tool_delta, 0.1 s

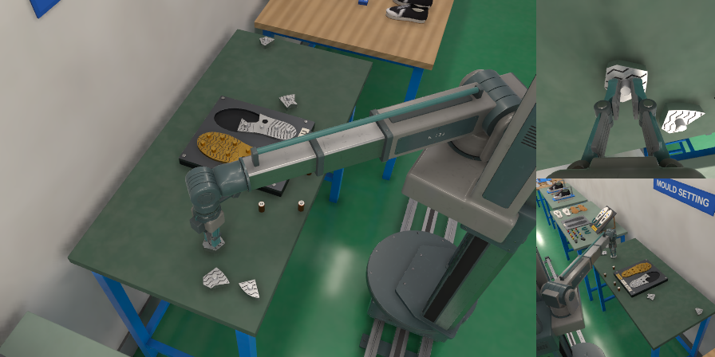R -155 1123 672, 0 100 0, 74 0 -67, 13. Base. Camera 2009, 0 79 61, 100 1 0

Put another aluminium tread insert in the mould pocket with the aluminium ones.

R500500493500500500487 B500500500
